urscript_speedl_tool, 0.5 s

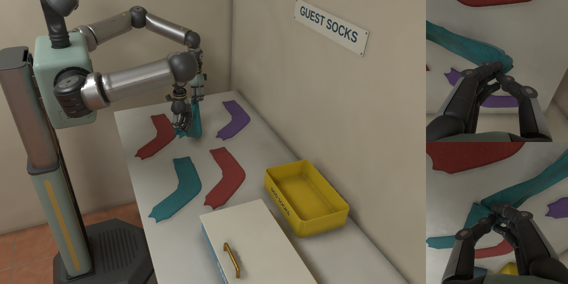R -143 879 1341, 1 100 -1, 66 0 75, 0, tips 0 -10 145, 23 -2 145, 0 8 148, -23 -2 145. L -89 880 1599, 0 100 -1, -24 1 97, 0, tips 0 7 144, 23 1 145, 0 -9 149, -23 1 145. Base. Camera 1017, 0 58 81, 100 1 0

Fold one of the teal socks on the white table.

speedl(in_tool([-0.004, -0.004, -0.001, 0.00, 0.00, 0.00]), a=5) # right
rq_move(255) # right
set_thumb([0.000, 0.000, 0.000]) # right
set_index([0.000, 0.000, 0.000]) # right
set_middle([0.000, 0.000, 0.000]) # right
set_ring([0.000, 0.000, 0.000]) # right
speedl(in_tool([0.001, -0.006, -0.002, 0.00, 0.00, 0.00]), a=5) # left
rq_move(255) # left
set_thumb([0.000, 0.000, 0.000]) # left
set_index([0.000, 0.000, 0.000]) # left
set_middle([0.000, 0.000, 0.000]) # left
set_ring([0.000, 0.000, 0.000]) # left
set_base([-0.103, -0.229, -0.006])
